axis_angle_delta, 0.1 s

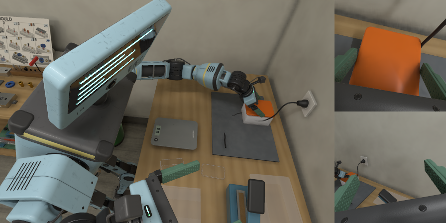R 443 -281 510, 87 48 -7, 48 -84 23, 110. L 767 329 99, 72 -1 -70, -2 -100 0, 107. Base. Camera 384 -406 854, -7 65 -76, 99 11 0

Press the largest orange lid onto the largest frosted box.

right position: -0.1 0.0 0.0
left position: 0.2 0.1 -0.8; rotation: 0.29 -0.94 0.15 0.3; gripper: 9.6
base: 0.0 0.0 0.0
